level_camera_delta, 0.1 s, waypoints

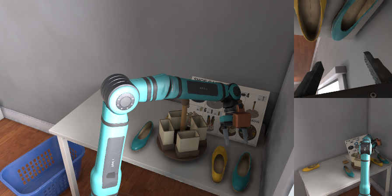R 405 757 831, 9 73 -68, 99 0 12, 76. Camera 925, 0 53 85, 100 0 0

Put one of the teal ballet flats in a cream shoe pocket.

R552531521497542501500
